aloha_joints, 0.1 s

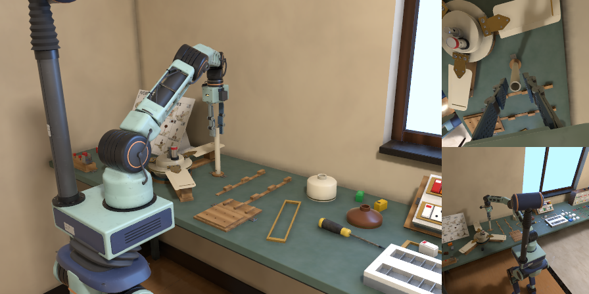R joints -5 52 35 56 -27 79 -57, 630 225 197, 0 0 -100, 100 0 0, 37. Torso joints 322. Base. Camera -609 -947 689, 70 65 -31, 67 -74 -3
[-0.081, 0.916, 0.613, 0.971, -0.480, 1.377, -0.989, 0.27, 0.322, 0.000, 0.000, 0.000]

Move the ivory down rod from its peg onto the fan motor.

[-0.081, 0.916, 0.613, 0.970, -0.480, 1.377, -0.989, 0.11, 0.322, 0.000, 0.000, 0.000]
